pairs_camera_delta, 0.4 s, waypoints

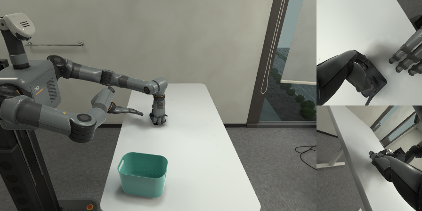R -190 102 1285, 21 88 43, 81 -40 42, 28, tips 58 103 74, 33 142 96, 6 153 102, -22 144 97. L -18 62 1305, -13 40 91, -18 -91 37, 47, tips 17 -15 124, 26 -78 125, 6 -79 124, -15 -79 121. Camera 711, -1 -88 -47

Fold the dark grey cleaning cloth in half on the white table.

R: position x=+0 y=+0 z=+0 rotation rx=+0.0 ry=-0.1 rz=-0.1 grip=-1 thumb thumb_x=+0 thumb_y=+1 thumb_z=+0 index index_x=+0 index_y=+0 index_z=+0 middle middle_x=+0 middle_y=+0 middle_z=+0 ring ring_x=+0 ring_y=+0 ring_z=+0 | L: position x=+6 y=+8 z=-22 rotation rx=-5.8 ry=+0.6 rz=-1.0 grip=+1 thumb thumb_x=+0 thumb_y=+0 thumb_z=+0 index index_x=+0 index_y=+0 index_z=+0 middle middle_x=+0 middle_y=-4 middle_z=+1 ring ring_x=+0 ring_y=+0 ring_z=+0
